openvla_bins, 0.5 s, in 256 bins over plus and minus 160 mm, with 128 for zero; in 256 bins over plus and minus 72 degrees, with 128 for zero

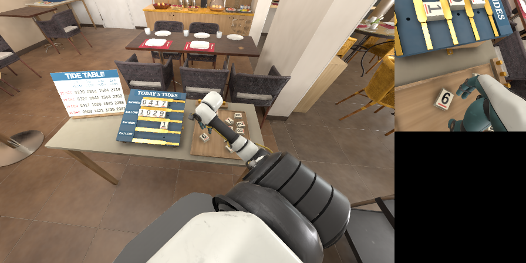R 52 -13 758, 27 76 60, -47 -44 77, 50, tips 15 15 124, 24 79 126, 7 79 125, -10 40 66, -21 39 59. Base. Head -40 50. Camera 674, 2 -62 -78

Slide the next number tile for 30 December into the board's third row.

130 136 134 119 66 78 131 128 128 128 128 128 128 128 128 128 128 128 128 128 128 128 128 128 128 128 128
